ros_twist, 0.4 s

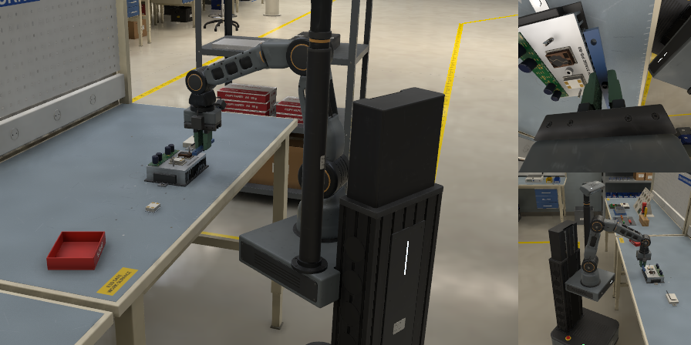R 412 139 103, 0 -1 -100, -85 -53 0, 14. Base. Camera -1056 1196 700, 71 -61 -35, -65 -76 1

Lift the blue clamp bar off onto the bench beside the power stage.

twist: {linear: {x: -0.038, y: -0.019, z: -0.153}, angular: {x: 0.00, y: 0.00, z: 0.00}}
gripper: {position: 0.000}
cmd_vel: {linear: {x: 0.000, y: 0.000}, angular: {z: 0.000}}
